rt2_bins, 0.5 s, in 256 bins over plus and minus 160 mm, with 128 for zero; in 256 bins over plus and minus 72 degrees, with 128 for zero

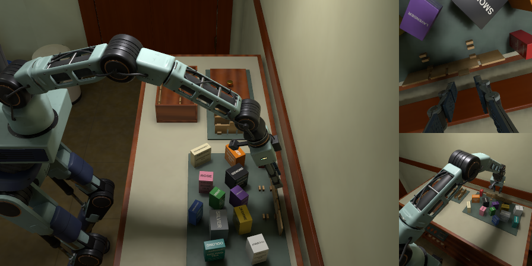R 782 -133 113, 40 0 -92, 1 100 0, 36. Base. Camera 528 -906 1077, 1 71 -71, 100 -1 1

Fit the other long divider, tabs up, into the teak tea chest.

0 128 128 113 128 128 128 189 128 128 128
